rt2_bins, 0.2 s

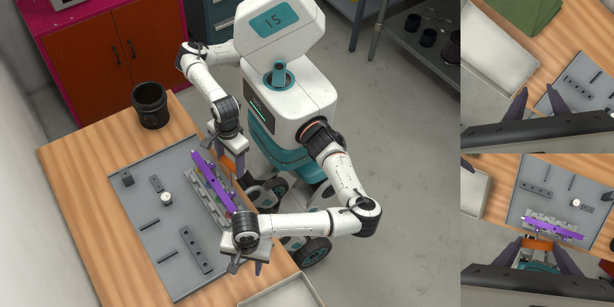R 326 141 288, 0 0 -100, 22 -98 0, 79. L 428 426 208, 0 0 -100, 74 -67 0, 50. Base. Camera 652 873 1464, -24 -53 -81, -88 47 -5

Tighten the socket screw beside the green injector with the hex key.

0 128 128 126 128 128 128 118 128 128 128 128 128 128 156 128 128 128
